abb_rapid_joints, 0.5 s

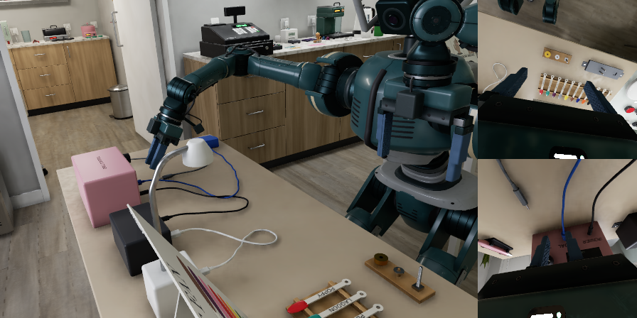R joints 115 64 -118 97 -99 59 -140, 565 -374 81, 51 -3 -86, 6 100 0, 30. L joints 148 56 -117 116 -53 98 -125, 340 241 231, 0 0 -100, 0 100 0, 110. Torso joints 257. Base. Camera 859 565 484, -48 -79 -39, -84 54 -6
T_ROB_R: MoveAbsJ [115.4,64.0,-118.1,97.4,-99.2,59.1,-140.2], vmax, fine, tool0;
T_ROB_R: g_MoveTo 30.4;
T_ROB_L: MoveAbsJ [147.5,55.8,-116.7,116.1,-53.0,97.7,-124.6], vmax, fine, tool0;
T_ROB_L: g_MoveTo 110.0;
Set_torso [257.4];
Set_base [0.0,0.0,0.0];

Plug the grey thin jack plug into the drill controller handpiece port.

T_ROB_R: MoveAbsJ [118.2,79.7,-117.5,108.4,-101.7,63.2,-146.2], vmax, fine, tool0;
Set_base [0.1,0.0,0.0];
